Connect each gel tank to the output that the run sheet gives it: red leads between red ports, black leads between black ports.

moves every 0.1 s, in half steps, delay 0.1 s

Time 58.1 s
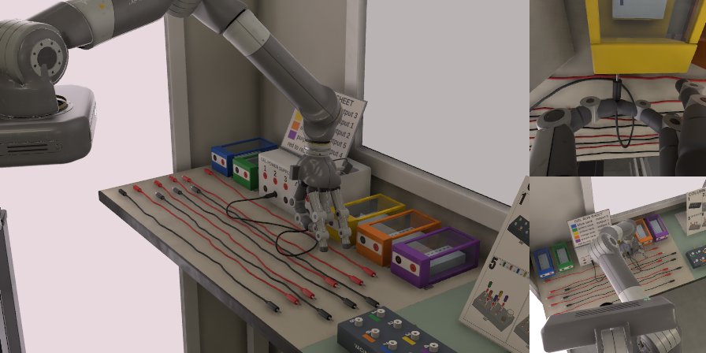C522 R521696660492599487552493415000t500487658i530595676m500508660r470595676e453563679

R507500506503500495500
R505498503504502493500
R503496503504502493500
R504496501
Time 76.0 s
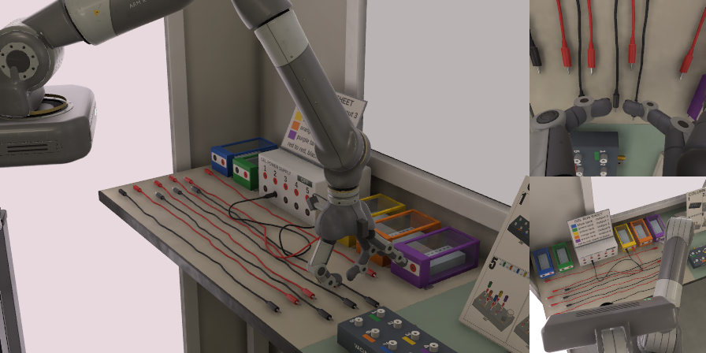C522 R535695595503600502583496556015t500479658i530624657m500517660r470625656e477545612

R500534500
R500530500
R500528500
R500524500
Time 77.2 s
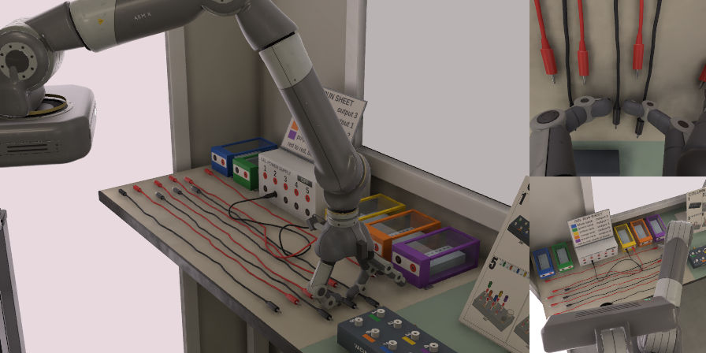C522 R535705595504600502583496556014t500480658i530624657m500517660r470625657e480554610

Rm500495500
Rt500504501m500495500
Rt500503501m500495500
Rt500503501m500495500
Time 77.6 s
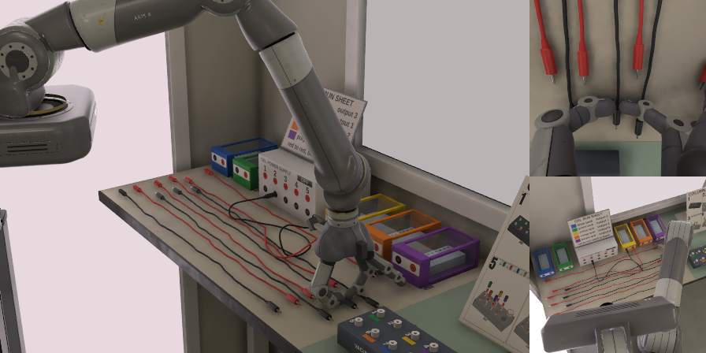C522 R535705595504600502583496556003t500485658i530624657m500512660r470625657e480554610

Rt500501499i500499501m500497498r500499501
Rt500503498i500496504m500494496r500494505
R500498500i500494505r500493506
R500480500i500493506m500494497r500493506e496486507
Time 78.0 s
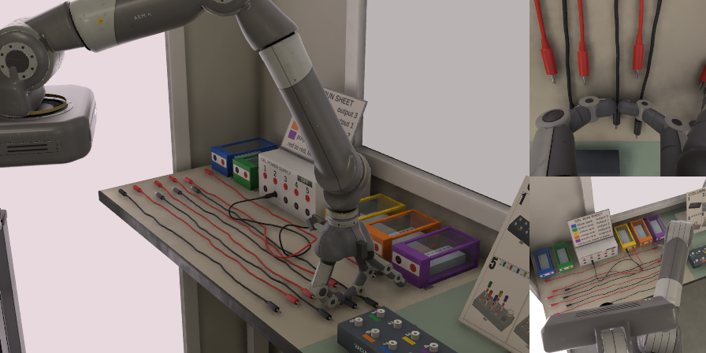C522 R535705595504600502583496556001t500486658i530623658m500510660r470622659e480553610

R500464500i500492506r500492506e492474508
R502458500t500504498i500492506m500493497r500493505e488468505
R500466500i500492506r500493505e491474504
R500482500i500492505m500492496r500492505e495486503
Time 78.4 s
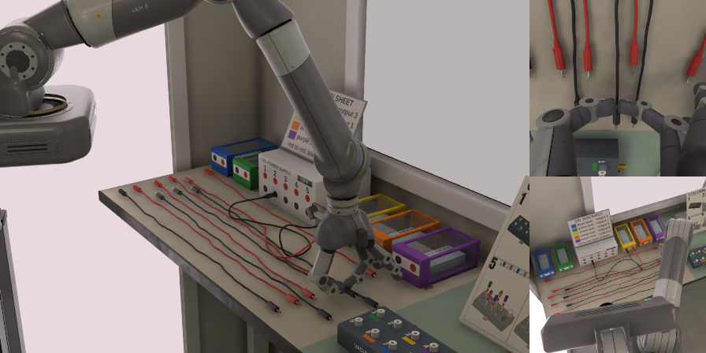C522 R535698595504600502583495556000t500486658i530614666m500509660r470613666e478549612

Rt500505497i500492505r500492505e500498502
R500500500t500506497i500493504m500491495r500492505
Ri500492505r500492505
R500492502i500492504m500491495r500492504
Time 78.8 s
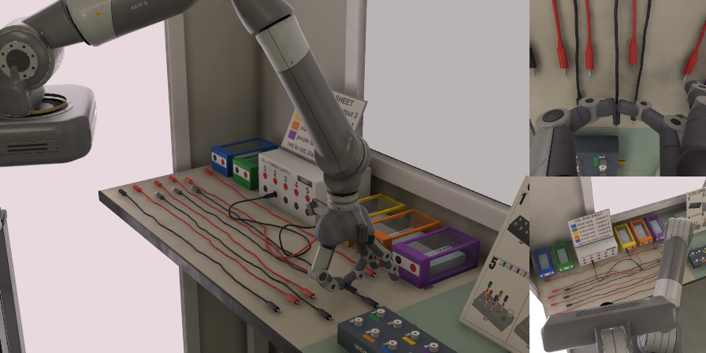C522 R535696595504600502583496556000t500486658i530605671m500509660r470605672e478547612

R498470508500496500500
R494442515502490500500
R486414523502482499500i500496502m500490495r500497501
R480394534502474499500
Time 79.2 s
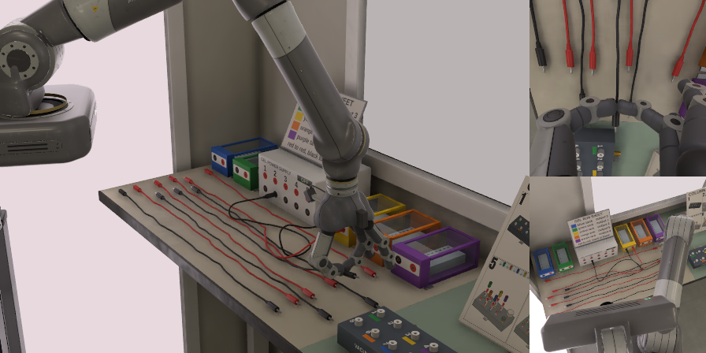C522 R534687598504600503580495560000t500487658i530598675m500508660r470597675e476541613

R474386549502468499500
R467388560502462499500e436414520
R461396571504460501500
R454408582504460501500
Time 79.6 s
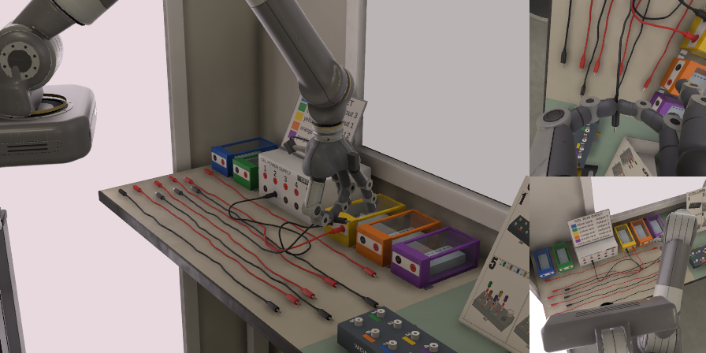C522 R529666607506600506564492576000t500487658i530595676m500508660r470596676e463521615

R449424593504460501500
R443440604504460501500
R441462611504460501500
R440482615503460503500
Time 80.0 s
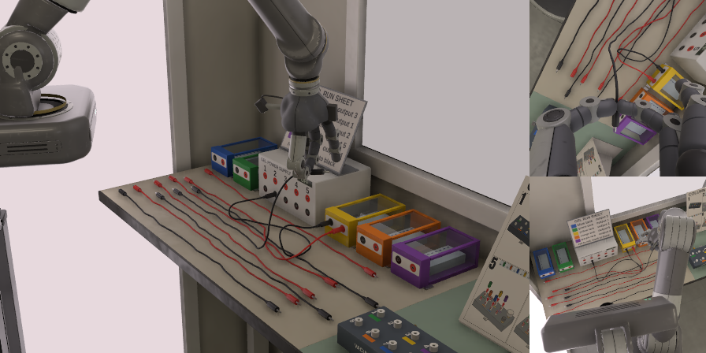C522 R516647630504599510535489593000t500487658i530595677m500508660r470596676e448507619

R441504618503460503500
R443524618506462501500
R449542613506462501500e513518540
R454558608506460501500
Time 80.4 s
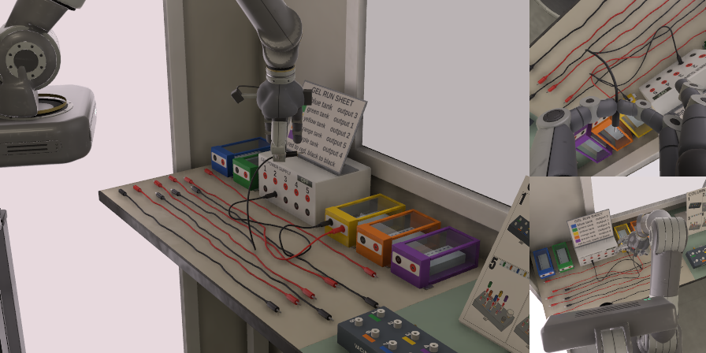C522 R503650656499599513506487599000t500487658i530595677m500508660r470596676e444505625

R461572604504460501500
R469582595504462501500
R477594589506462501500
R483602582505460503500
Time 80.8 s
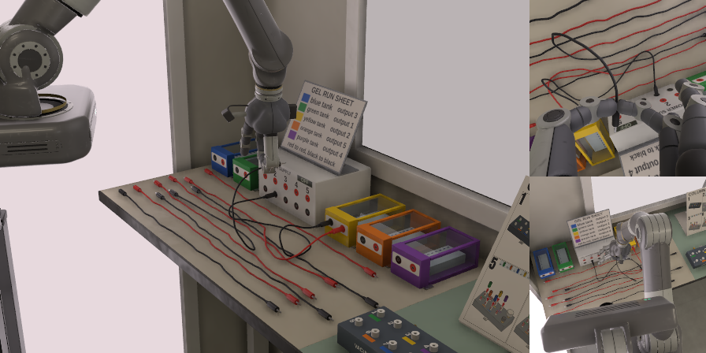C522 R495666678494599515476484596000t500487658i530595677m500508660r470596676e452514636

R491608572505460503500
R498606561506464501500
R504590546504470501500
R507570530504476501500
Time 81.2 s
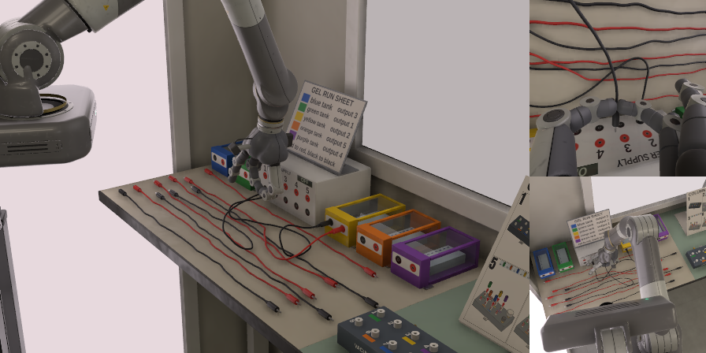C522 R493690694486598514450481584000t500487658i530595677m500508660r470596676e465535646

R512548519504482499500e517550514
R512530509502490499500e510532511
R507512504
hold
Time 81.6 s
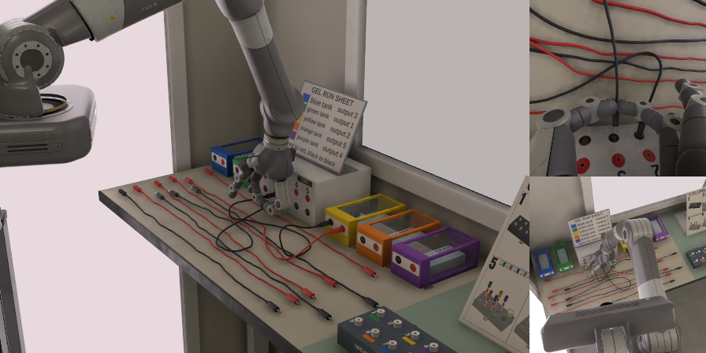C522 R495699698484598514440479578000t500487658i530595677m500508660r470596676e469548650

R500500498
hold
hold
hold
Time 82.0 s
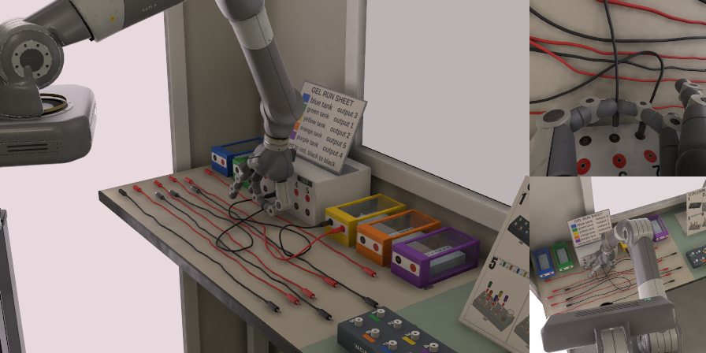C522 R495699698485598514441479578000t500487658i530595677m500508660r470596676e469548649

hold
hold
R505500503
R511500505
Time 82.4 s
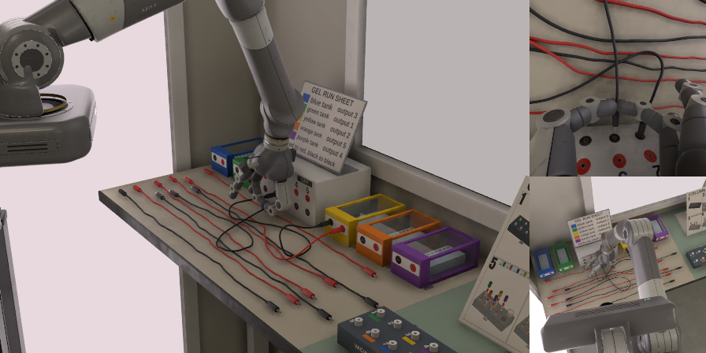C522 R495699698485598514441479578000t500487658i530595677m500508660r470596676e469548649

R513500507
R511498507
R507498506502498499500
R507498506503498495500
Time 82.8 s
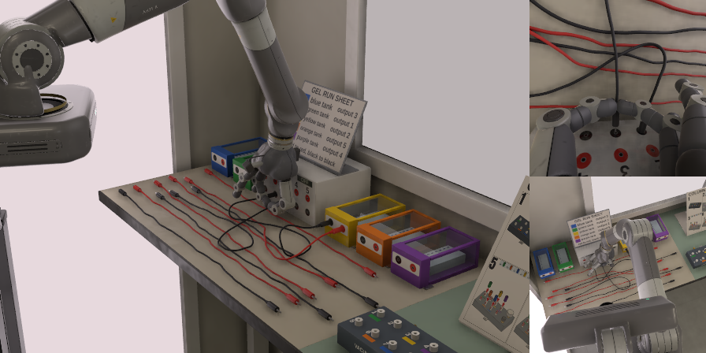C522 R498699699485598515440479578000t500487658i530595677m500508660r470596676e470549650

R505494505504500493500
R503490505506500493500
R501490502
hold
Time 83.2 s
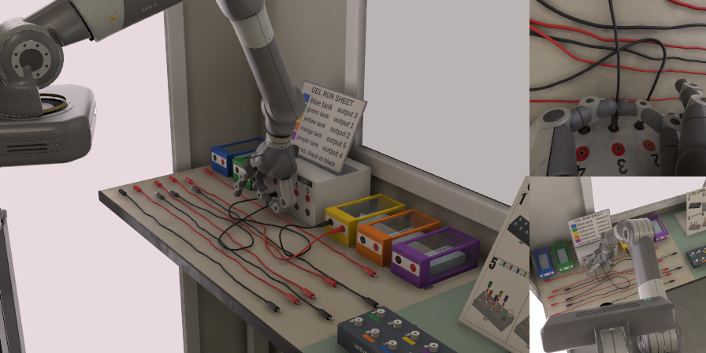C522 R498698700489598518439479576000t500486658i530595677m500508660r470596676e470548649

hold
R503498503
Rt500507496m500490494r500499501
R507498504503500495500t500507495m500489493
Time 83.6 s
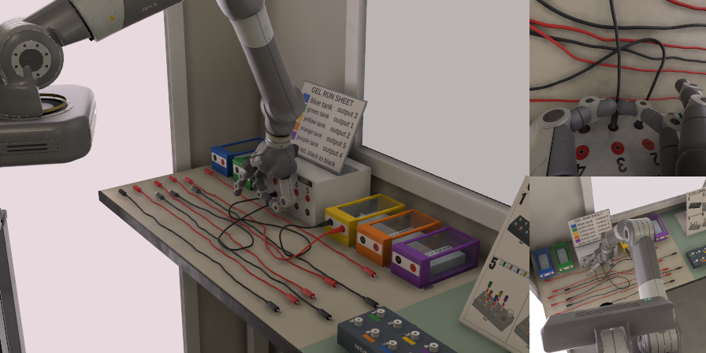C522 R498698700489598518439479576000t500486658i530595677m500508660r470596676e469547648

R509496506509500490500
R513494507509500488500
R515494508506500491500
R516494510505500495500
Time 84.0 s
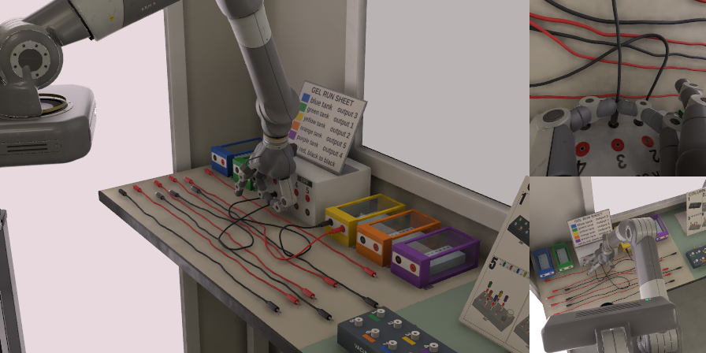C522 R499698701494597522438479576000t500486658i530595677m500508660r470595676e470546647

R520494513
R523494514503500497500
R525492516
R525492516
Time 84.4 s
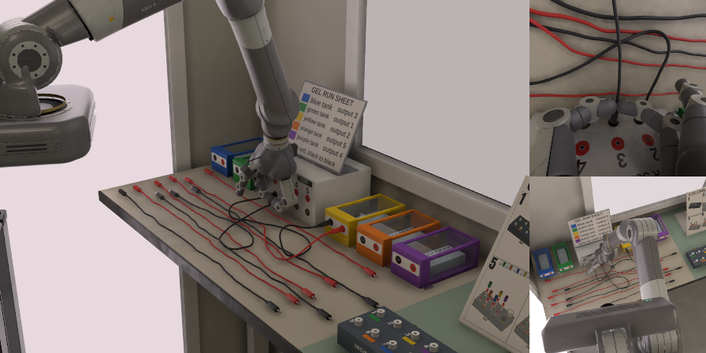C522 R500698702495597523438479576000t500486658i530595677m500508660r470595677e470547646

R520494511
R515494508
R511494507
R507494504
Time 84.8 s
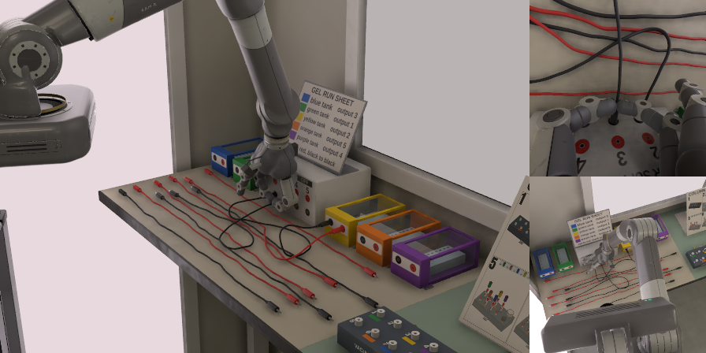C522 R500698702495597523438479576000t500486658i530595677m500508660r470595677e470547646

R504496501
R504496501
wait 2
R502496500i500502499m500490494r500502499
R502496499t500503497i500513493m500497497r500513493
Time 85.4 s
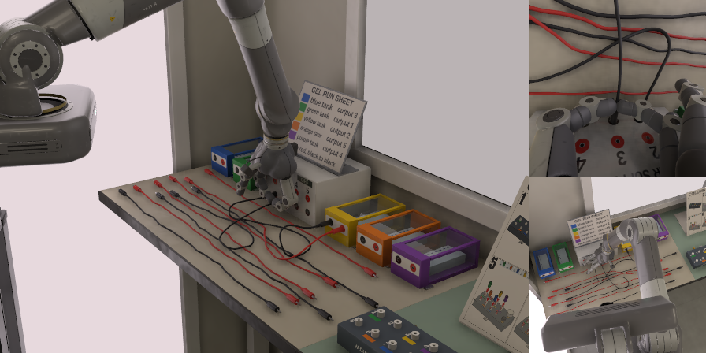C522 R500698702496597524438479575000t500486659i530595677m500508660r470595677e470546646

R500496498t500497499i500517491m500506499r500517491
Rt500494499i500521487m500510500r500526482
R499498498t500494500i500518488m500510501r500520485
R497500497t500494500i500514489m500506501
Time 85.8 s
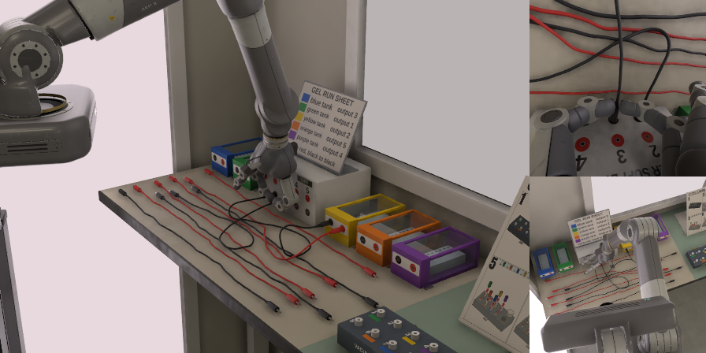C522 R500697701496597524438479575008t500483658i530613666m500514659r470615664e470546645

Rt500497500
R497498497t500499500
R497484497
R498468500498498500500t500501500
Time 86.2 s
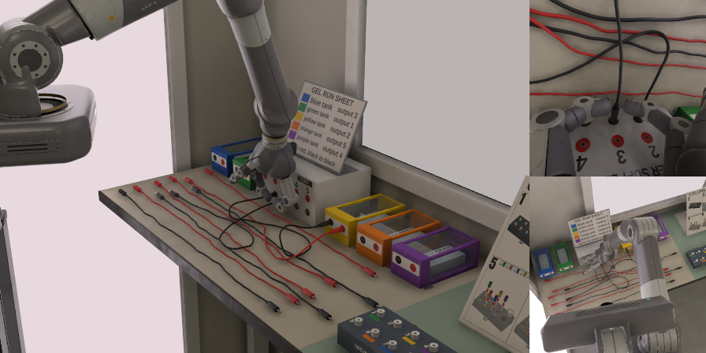C522 R500697701496597524438479575015t500479658i530624658m500518660r470624657e470545645

R491466502498484500500
R476474505496468499500
R456478512492450498500
R433476523490436498500
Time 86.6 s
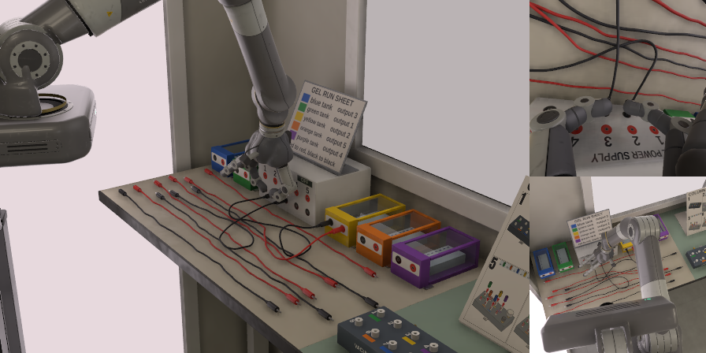C522 R496690702493598521425481564014t500480658i530624657m500518660r470624657e468540645

R414478535491430496500e462476549
R403482545491428496500
R401488555491430494500
R403490561492430492500
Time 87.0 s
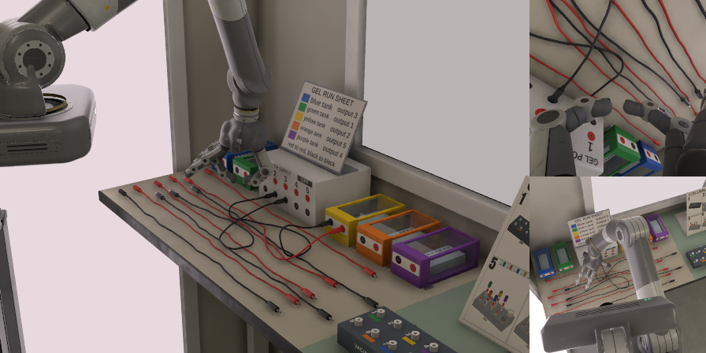C522 R477686710489599509402487517014t500480658i530624657m500518660r470624657e460535654

R406494566494430492500
R411498572494432492500
R427500573496438491500
R446502572498448491500
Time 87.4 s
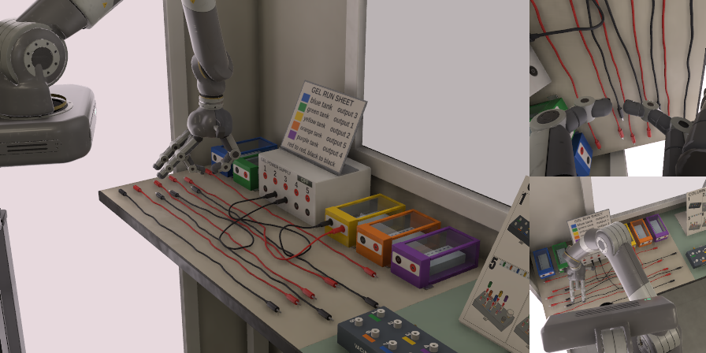C522 R457685725493600499407493465014t500480658i530624657m500518660r470624657e449535668

R472500557499468496500
R490500541500488500500
R499500520
hold
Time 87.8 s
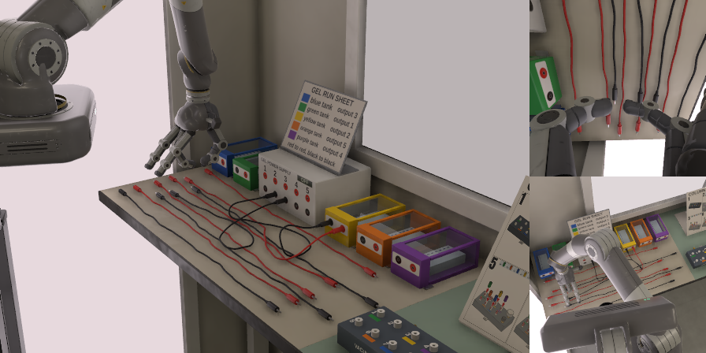C522 R451685736496600497415495447014t500480658i530624657m500518660r470624657e443539677

hold
R500500500
R500502500
R500516498500498500500
